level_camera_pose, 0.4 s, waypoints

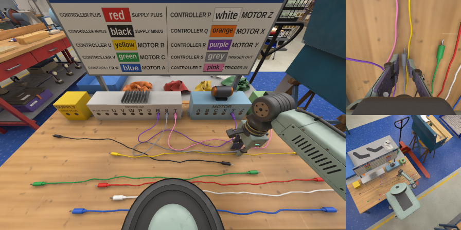R 276 456 232, 3 100 0, 3 0 -100, 21. Base. Head 0 46. Camera 477, 0 72 69, 100 0 0
R569614308503600500503500400021 B500500500 E500500

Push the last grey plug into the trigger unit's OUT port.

R569614308503600500503500400000 E501500
